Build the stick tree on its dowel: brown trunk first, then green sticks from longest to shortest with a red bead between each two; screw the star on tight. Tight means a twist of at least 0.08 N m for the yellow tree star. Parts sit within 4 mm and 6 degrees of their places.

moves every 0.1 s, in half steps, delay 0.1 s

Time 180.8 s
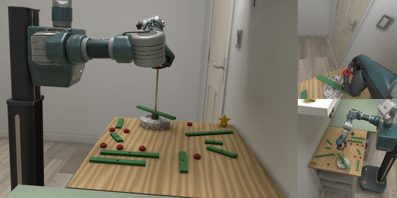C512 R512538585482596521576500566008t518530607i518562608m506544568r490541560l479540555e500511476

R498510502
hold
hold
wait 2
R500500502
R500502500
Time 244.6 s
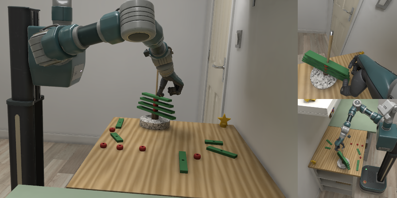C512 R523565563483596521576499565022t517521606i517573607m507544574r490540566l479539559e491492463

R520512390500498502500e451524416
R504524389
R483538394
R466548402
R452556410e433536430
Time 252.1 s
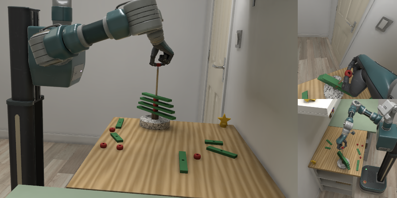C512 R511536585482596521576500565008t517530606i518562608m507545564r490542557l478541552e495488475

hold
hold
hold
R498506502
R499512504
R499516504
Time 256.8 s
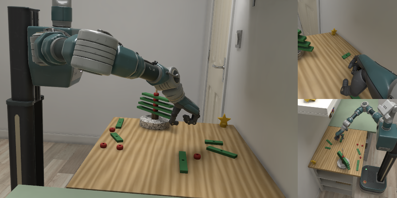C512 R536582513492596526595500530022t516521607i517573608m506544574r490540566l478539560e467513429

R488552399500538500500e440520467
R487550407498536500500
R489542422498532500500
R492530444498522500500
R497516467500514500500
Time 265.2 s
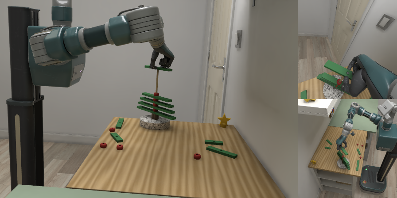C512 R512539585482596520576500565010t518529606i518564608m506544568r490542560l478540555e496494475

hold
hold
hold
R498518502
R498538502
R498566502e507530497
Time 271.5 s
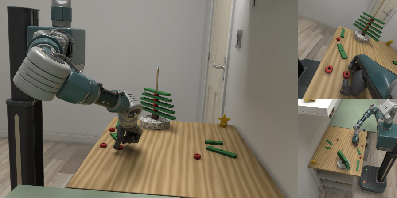C512 R480602507474596509532500595022t517521607i517573608m506543574r490540566l479539560e442525418

R498508502t501505500i501495500
hold
R500502502i500495500
Rt500502500i500495500
Ri501495500
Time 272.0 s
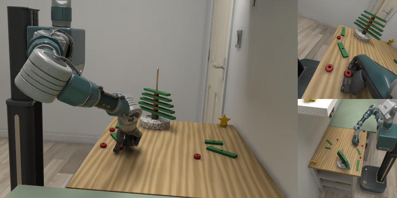C512 R480604507474596509533500595014t517526607i517567608m506543574r490540566l479539560e442526418

Rt500502500i501495500
Rt500503500i501495500
Rt500504500i500495500
Rt500500499i500499499
Rt500502498i500497498m500500498r500500499l500500498
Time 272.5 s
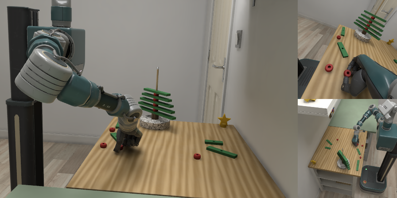C512 R480604507474596509533500595009t518528607i518561608m506543574r490540566l479539560e443526418

Rt500503498m500500497r500500497l501500497
R497484504t500504499i500496499m500500497
R499464506500502500500m500500497r500500497l501501497e496480497
R511446524500508500500i501495498m500500497r500500497e506478499
R523438548500514500500m500500497l500500498
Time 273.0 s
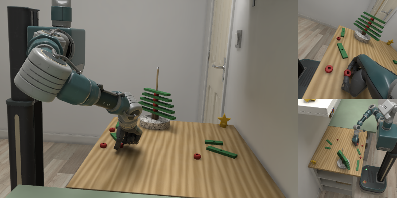C512 R480601507474596509533500594008t517530606i518562608m506543570r490540563l479539556e442525418

R536442574500520500500m500500497r500500497l500500498
R546450589500524500500
R551454596500528500500m500500497r499501498l500501498
R551452596500528498500
R547446592500526498500
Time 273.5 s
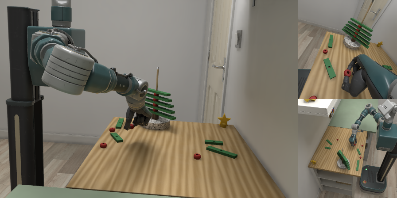C512 R489588525476596513548500587007t518530607i518562608m506544566r490540559l479540553e457522424

R546438589500524500500m500501499r500502499l500501499e582480558
R544430587500520500500e578468560
R542426585500518498500
R541422581500516498500
R539418576500514500500
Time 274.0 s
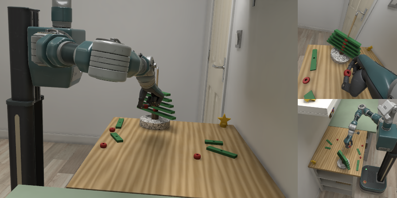C512 R501572547479596518564500577008t518530607i518562608m506544564r490542557l478542552e478517439

R538414574500512500500
R536412572500510498500
R536410572500508498500e537444568
R534410570500508498500
R535412568500508500500
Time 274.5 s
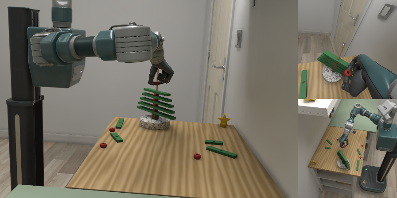C512 R511550566481596520571500570008t518530607i518562608m506544564r490542557l478542552e490505456

R531418563500508500500
R525434552500506500500
R517454537500504498500
R509474520
R503488510
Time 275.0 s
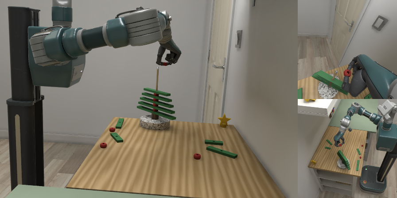C512 R518532579482596520575500566008t518530607i518562608m506544564r490542557l478542552e495495471

R499496504
hold
hold
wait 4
R497502504
hold
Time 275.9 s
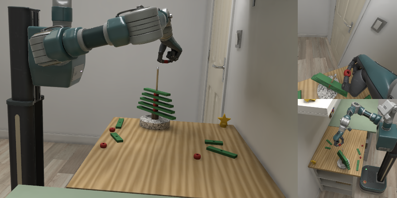C512 R519531580482596521575500566008t518530607i518562608m506544564r490542557l478542552e495494472

hold
hold
R480506511
R465512519e501492508
R458516524
R465514521
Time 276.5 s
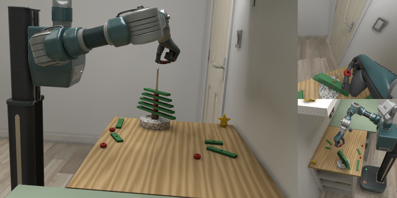C512 R516532582482596521575500566008t518530607i518562608m506544564r490542557l478542552e496494473

R478514515
R491514507
R498514502
R498512502
R498508502
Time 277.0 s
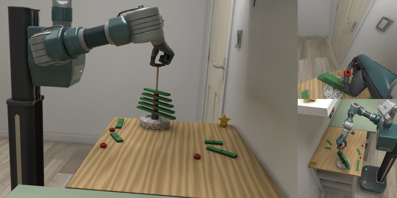C512 R511536585482596521575500566008t518530607i518562608m506544564r490542557l478542552e496494475

hold
hold
hold
R500506502
R499512504
R499516504
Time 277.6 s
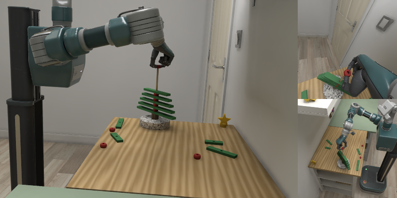C512 R511537585482596521575500566008t518530607i518562608m506544564r490542557l478542552e497495474

R497514504
R498508502
hold
hold
R498516502
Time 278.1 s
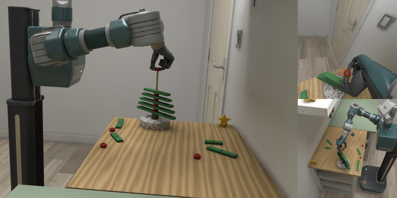C512 R512540585482596521575500566008t518530607i518562608m506544564r490542557l478542552e497496475

R498536502
R498562502e506528499
R498576502e508536503
R498578502e508540503
R498568502e506538501
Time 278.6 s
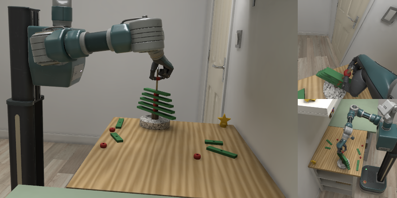C512 R512553585482596521575500566008t518530607i518562608m506544564r490542557l478542552e498501474

R498550502500502500500
R496532501t499501499i501496497
R498518502t500501500i500498499
R498508502t500499500i500501500
R498504502t500498500
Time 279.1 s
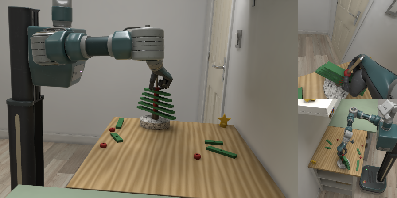C512 R512562585482596521576500565008t517530607i518562608m506544564r490542557l478542552e499508475

Rt500497500i500502500
Rt500497500i500502500
Rt499495500i499507500m500500502r500499501l500499501
Rt499493500i498511499m500499505r500500502l501498503
Rt499495500m500499507r500497504l500499502
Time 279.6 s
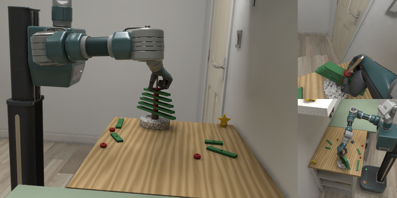C512 R511563585482596521576500565016t517525607i517568608m506544565r490542558l478541552e499508475

Ri500503500m500500506r500499506l501499506
Ri500499500m500500505e500514498
R497500504r500501503e502542498
Rm500500502r500500502
Rl500500501
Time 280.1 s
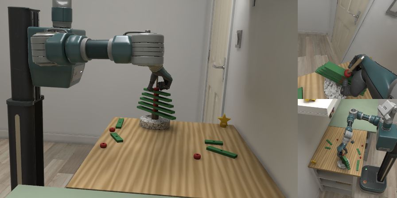C512 R511563585482596521576500565022t516521607i517573608m506543573r490541564l479539559e499511474

hold
R498500502498498500500r500500501
hold
hold
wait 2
R507490491
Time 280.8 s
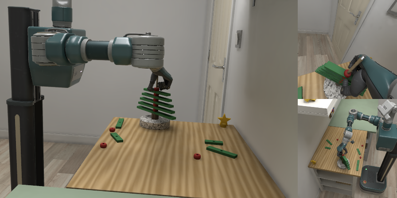C512 R511563585482596520575500566022t516521607i517573608m506544574r490540566l479539559e499513475

R514480476502502500500
R502470458502510500500
R473470450500518500500
R435482460500526498500
R408506481500532500500
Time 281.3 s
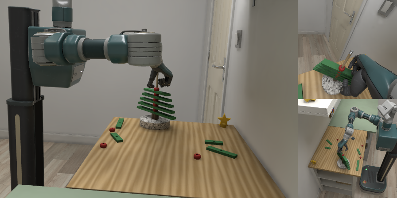C512 R510557576484596522581500559022t516521607i517573608m506544574r490540566l479539560e497511468

R402536504498538500500e516510541
R414558520498540500500e526524574
R427576532500538500500
R434584539500536500500
R439586542500536500500
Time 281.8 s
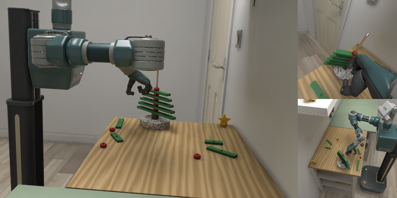C512 R489569578492596527595500531022t516521607i517573608m506544574r490540566l479539560e500515478

R445590545500536500500
R453586544500532500500e488600599
R460578541498528498500e472618581
R469558530498522498500e466608552
R477540519500514500500e470584528
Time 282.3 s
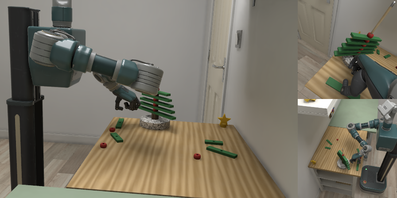C512 R478590589499596527600500503022t516521607i517573608m506544574r490540566l479539560e500538504

R489518508500508500500e481552505
R495510503e486534500
hold
hold
hold
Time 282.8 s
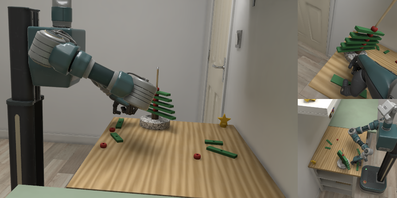C512 R476594591501596527600500498022t516521607i517573608m506544574r490540566l479539560e495551507

hold
hold
R498498500
hold
hold
R498500500
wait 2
B497497500
B492488500
B486480500
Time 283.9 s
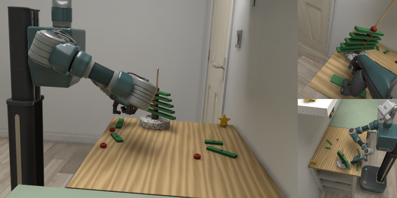C512 R476594590501596527600500498022t516521607i517573608m506544574r490540566l479539560e495551507

B485479500
B490487500
hold
hold
hold
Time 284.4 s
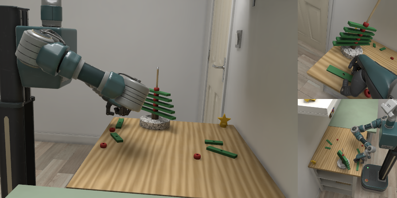C512 R470593583501596528600500498022t516521607i517573608m506544574r490540566l479539560e489551500

hold
hold
hold
hold
hold
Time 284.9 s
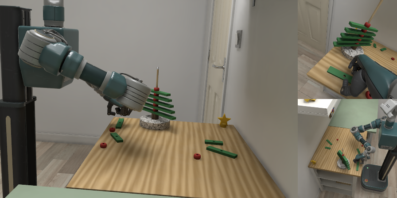C512 R470593584501596528600500498022t516521607i517573608m506544574r490540566l479539560e489551501

R500516500e491520491
R502530500e482542483
R502542500e475554478
R500542500e473552480
R498534500e474542482
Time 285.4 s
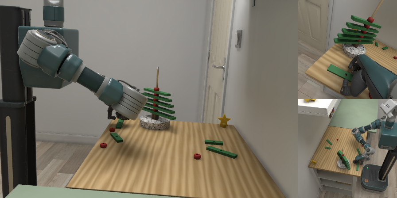C512 R471599584501596527600500498022t516521607i517573608m506544574r490540566l479539560e486558498

R498522500t500503499i500497500e480532487
R498512500t501505499i501495500e485524490
R500508502t501505500e489520492
Ri501495500e493512495
Ri500495500
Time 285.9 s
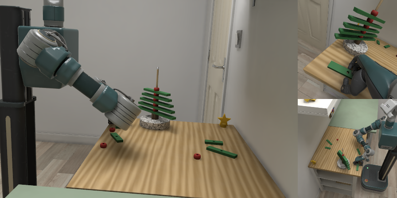C512 R471604584501596528600500498015t517525606i517568608m506544574r490540566l479539560e481566496

Rt500502500i500495500
Rt500503500i500495500
R498502500t500504500i500495500
Rt500500499i500499499
Rt500503499i501497498m500500498r500500498l500500498
Rt500504498i501495497m500500497r500500497
R498500502m500500497l501500497
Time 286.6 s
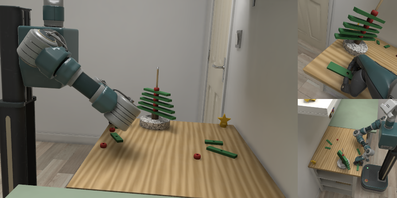C512 R471604584501596528600500498011t518528606i518563608m506544573r490540565l479539559e481566495

R500490502500498500500t500505499i501493498m500500497r500500497e498504498
R500470500m500500497r500500497l501501498e498502500
R505444495500496500500t500502499i501495498m500500497r500500497l500500498
R516422488500490500500t499501499i500496498m500500497r500500497l500500498
R529410478500482500500r500501498l500500498
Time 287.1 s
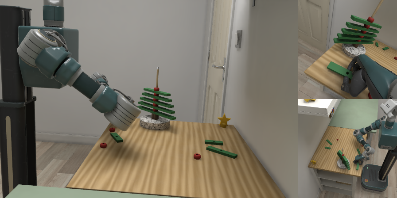C512 R472596583500596528600500500010t518528607i518563609m506544568r490540561l479540555e481566495

R541404468500474500500l500501499e537438441
R548402460500470500500i501496498e537428427
R552402459500468500500m500500501r499501501e528430419
R550402461500468500500t500501499l500500501e520432418
R550402461500468500500
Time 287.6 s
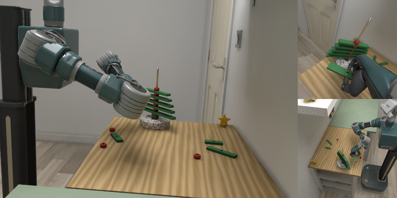C512 R483573574493596527597500524010t517528607i518563608m506544567r490541560l479541554e489552481

R552402463500468500500
R554402465500468500500
R558402474500468500500
R563404485500468500500
R568410504500470500500
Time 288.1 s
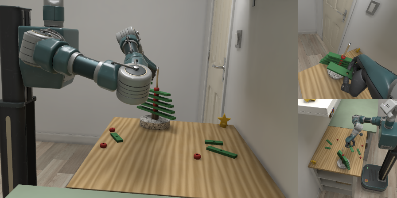C512 R497548565487596524587500550010t517528607i518563608m506544568r490542560l478541555e491536465

R575420525500474500500
R574436549500480500500
R569456567500486500500t500502499r500500499
R553474566500492500500t500503499i501495498m500500499l500500499
R535488552t500503498i501494497m500501498r500501498l500500498
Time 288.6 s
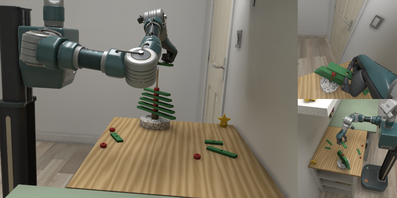C512 R515531574482596521576500565010t518528607i518563608m506544568r490541560l478541555e495525473

R517496533t500504498m500500497r500501498l500501498
R508500515i501493497m500500497r500501498l501501498
R503500507t500502499i501495498m500500498r500501498
Rt499501499i500496498m500501500r500500499l501500500
Rm500500502r500499501l500499501
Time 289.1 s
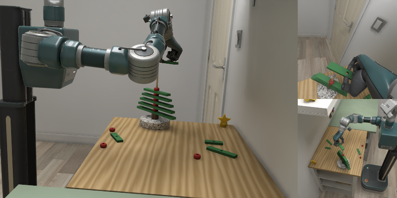C512 R519531580482596521575500566010t518529607i518563608m506544564r490543557l479542552e496522480

Rm500500503r500499502l500499502
Rt500501499i501496498r500499502
hold
hold
hold
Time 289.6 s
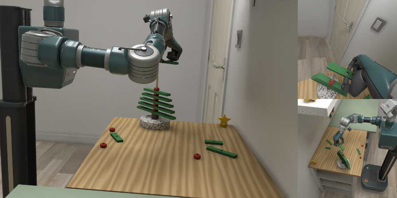C512 R519531580482596521576500566010t518528607i518563608m506544567r490541559l478541554e496523480

R497500504
hold
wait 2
R480506511
R465512521
R458516526
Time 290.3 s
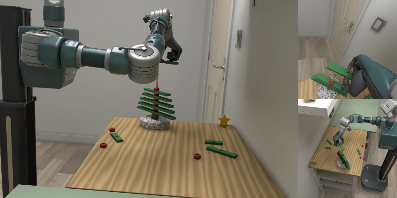C512 R518531581482596521576500565010t518528607i518563608m506544567r490541559l478541554e496523481

R465516521
R478516513
R491514505
R498514502
R498514502
